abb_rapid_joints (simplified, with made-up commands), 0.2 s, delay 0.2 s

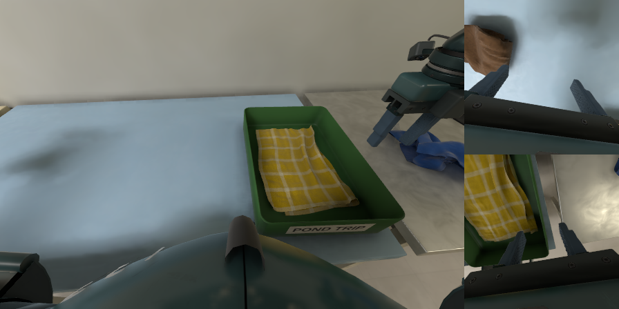R joints 118 67 -97 114 -71 103 -138, 378 -299 955, -1 0 -100, 12 -99 0, 60. L joints 114 102 -92 83 85 -109 -15, 274 646 904, 3 -3 -100, 8 -100 3, 110. Torso joints 253. Base. Head 3 47. Camera 109 4 1180, 68 4 -73, 5 -100 0
T_ROB_R: MoveAbsJ [117.9,66.9,-96.5,114.4,-71.4,103.1,-137.6], v10, fine, tool0;
T_ROB_R: g_MoveTo 59.6;
T_ROB_L: MoveAbsJ [113.7,101.8,-92.0,83.0,84.5,-109.5,-14.9], v10, fine, tool0;
T_ROB_L: g_MoveTo 109.9;
Set_torso [252.6];
Set_base [0.0,0.0,0.0];
Set_head [3.0,46.9];

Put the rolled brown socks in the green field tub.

T_ROB_L: MoveAbsJ [109.5,94.7,-92.1,58.2,80.5,-102.9,-33.1], v500, fine, tool0;
Set_base [-0.2,0.0,0.0];
